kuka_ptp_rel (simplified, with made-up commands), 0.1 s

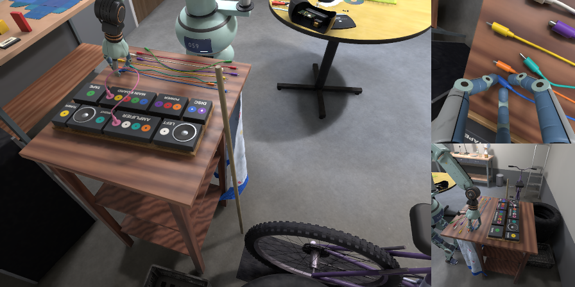R joints 14 29 100 -21 43 -79, 462 -187 889, -4 -27 -96, 15 95 -28, 20, tips 0 -18 147, 15 9 146, -15 9 146. Torso joints 245. Base. Camera 1195 456 1478, -60 -21 -77, -27 96 -5

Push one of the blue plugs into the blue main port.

GRIP(21.4)
SET_index({index_x -1.8, index_y -1.3, index_z 0.4})
SET_middle({middle_x 2.0, middle_y -1.4, middle_z 0.0})
